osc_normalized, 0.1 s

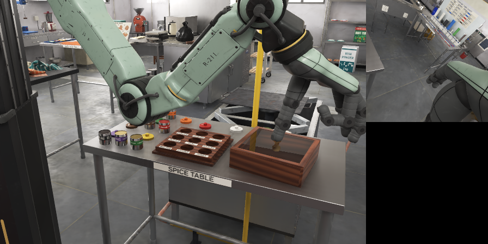R 614 -366 326, 0 0 -100, 100 0 0, 115, tips 19 -13 147, 30 125 149, 8 126 150, -14 48 86. Base. Camera 331 -898 558, 7 93 -36, 100 -7 0

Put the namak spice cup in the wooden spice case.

[0.002, 0.006, 0.000, 0.000, 0.000, 0.000, -1.00, 0.000, 0.000, 0.000, 0.000, -0.013, 0.003, 0.000, 0.000, 0.000, 0.000, 0.005, -0.012, 0.000, 0.000, 0.000]
